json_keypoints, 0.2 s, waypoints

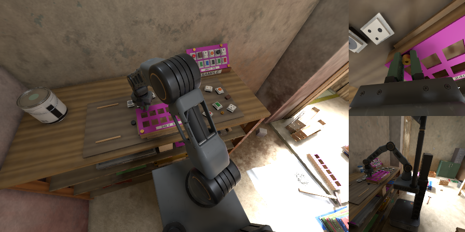R 520 160 80, 0 0 -100, -46 -89 0, 17. Base. Camera 9 145 677, 55 -17 -82, -30 -96 0
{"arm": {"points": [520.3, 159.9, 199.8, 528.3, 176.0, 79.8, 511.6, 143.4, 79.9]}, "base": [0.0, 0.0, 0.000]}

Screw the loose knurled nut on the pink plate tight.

{"arm": {"points": [521.2, 158.5, 199.5, 528.4, 165.1, 79.4, 511.8, 154.0, 79.5]}}
